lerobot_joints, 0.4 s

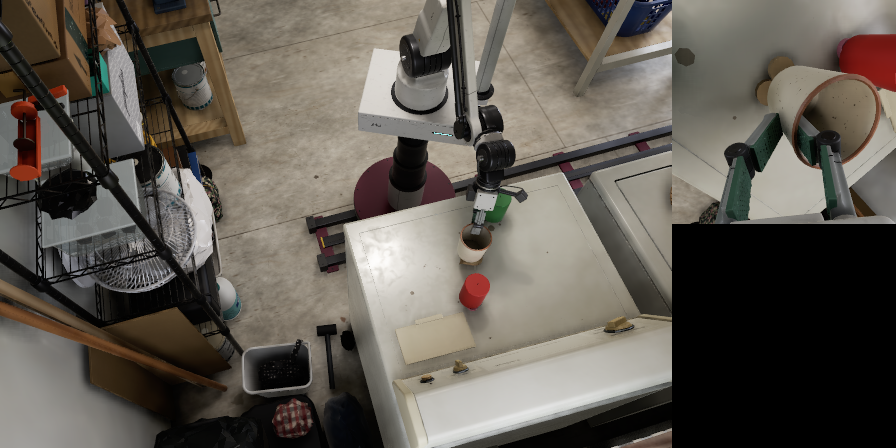R joints -28 18 146 -10 72 -62, 533 224 1026, 36 0 -93, 93 3 36, 6. Torso joints 400. Base. Camera 1286 33 2375, -45 -13 -88, -21 98 -4
{"j1.pos": -28.3, "j2.pos": 18.0, "j3.pos": 145.9, "j4.pos": -10.1, "j5.pos": 71.5, "j6.pos": -62.1, "grip.pos": 5, "t1.pos": 400.1, "forward.pos": 0.0, "left.pos": 0.0, "turn_left.pos": 0.0}

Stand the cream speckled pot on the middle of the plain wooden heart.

{"j1.pos": -28.4, "j2.pos": 20.3, "j3.pos": 148.6, "j4.pos": -10.1, "j5.pos": 71.5, "j6.pos": -61.9, "grip.pos": 0, "t1.pos": 400.2, "forward.pos": -0.2, "left.pos": -0.1, "turn_left.pos": 0.0}
